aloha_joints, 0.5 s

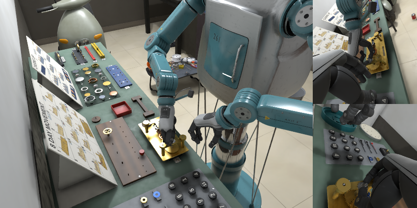R joints 44 19 -79 97 30 -50 36, 373 67 64, -9 15 -99, 69 72 5, 2, tips 18 34 106, 18 59 108, 6 43 67. L joints 29 67 -53 131 64 -49 -7, 321 192 150, 0 0 -100, -46 89 0, 26, tips 15 -27 124, 24 -68 126, 6 -68 125. Torso joints 433. Base. Camera 692 640 717, -34 -73 -59, -89 45 -4
[0.513, 1.176, -0.920, 2.283, 1.113, -0.864, -0.129, 0.27, 0.015, -0.027, 0.124, 0.024, -0.068, 0.126, 0.006, -0.068, 0.125, 0.762, 0.326, -1.377, 1.702, 0.516, -0.880, 0.633, 0.02, 0.018, 0.034, 0.106, 0.018, 0.059, 0.108, 0.006, 0.043, 0.067, 0.433, 0.000, 0.000, 0.000]

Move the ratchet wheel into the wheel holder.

[0.513, 1.176, -0.920, 2.283, 1.113, -0.863, -0.129, 0.28, 0.015, -0.026, 0.124, 0.024, -0.068, 0.126, 0.006, -0.068, 0.125, 0.771, 0.330, -1.371, 1.724, 0.523, -0.902, 0.638, 0.00, 0.018, 0.038, 0.105, 0.019, 0.056, 0.107, 0.006, 0.044, 0.066, 0.433, 0.000, 0.000, 0.000]
